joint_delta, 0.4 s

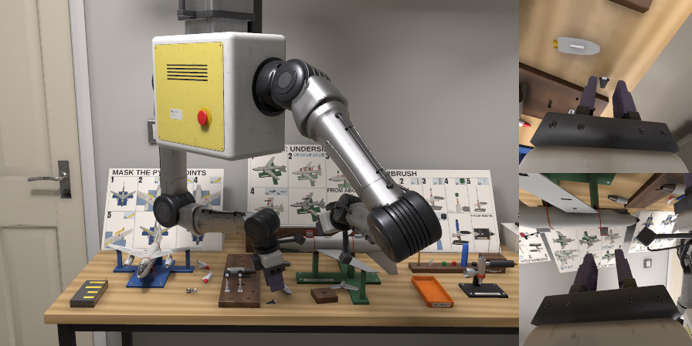R joints -20 54 -33 135 -134 25 -29, 256 -148 210, 40 77 -50, -91 41 -10, 30. L joints 1 10 -81 107 -8 -90 -128, 135 -69 59, 19 -9 -98, -47 -88 -1, 28. Torso joints 692. Base. Camera -791 -967 643, 68 70 -21, 72 -69 0

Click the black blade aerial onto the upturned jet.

L507496500434504565509503 B500500500
